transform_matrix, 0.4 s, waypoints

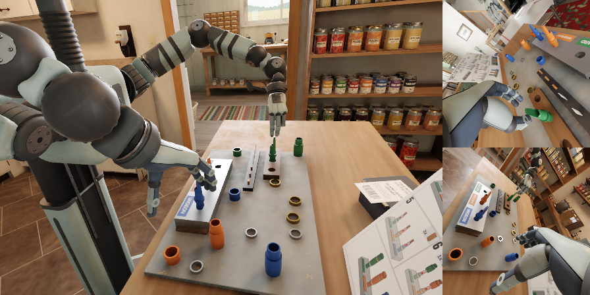R 434 -271 217, -1 0 -100, 57 82 0, 81, tips 13 -10 103, 18 89 104, 3 90 105, -11 90 102. L 567 178 140, 0 0 -100, -16 99 0, 27, tips 13 -20 104, 20 -59 106, 5 -59 106, -8 -33 55. Base. Camera 589 -563 460, -23 86 -45, 97 22 -8
right matrix: -0.820 0.572 -0.011 0.434 0.572 0.820 0.002 -0.271 0.011 -0.005 -1.000 0.217; gripper: 0.081; thumb: 0.013 -0.010 0.103; index: 0.018 0.089 0.104; middle: 0.003 0.090 0.105; ring: -0.011 0.090 0.102
left matrix: -0.987 -0.163 -0.002 0.567 -0.163 0.987 0.003 0.178 0.002 0.004 -1.000 0.140; gripper: 0.027; thumb: 0.013 -0.020 0.104; index: 0.020 -0.059 0.106; middle: 0.005 -0.059 0.106; ring: -0.008 -0.033 0.055
base: 0.000 0.000 0.000

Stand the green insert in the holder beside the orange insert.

right matrix: -0.820 0.572 -0.012 0.434 0.572 0.820 0.002 -0.271 0.011 -0.005 -1.000 0.217
left matrix: -0.985 -0.171 0.002 0.567 -0.171 0.985 -0.002 0.178 -0.002 -0.003 -1.000 0.081; thumb: 0.012 -0.020 0.104
